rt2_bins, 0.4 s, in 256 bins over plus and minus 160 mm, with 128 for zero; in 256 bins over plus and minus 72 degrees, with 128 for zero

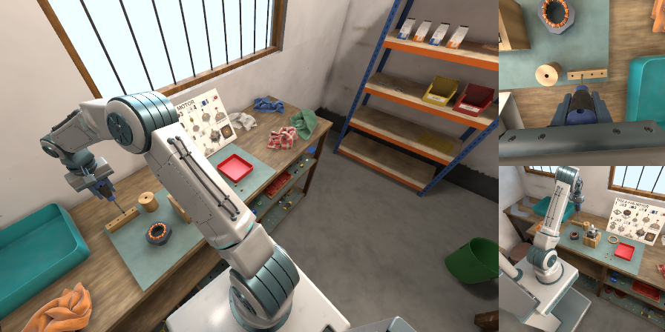R 625 220 202, 0 0 -100, -15 99 0, 31. Base. Camera -15 100 781, 53 -43 -73, -63 -77 0

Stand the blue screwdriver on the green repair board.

0 128 128 120 128 128 128 255 128 128 128
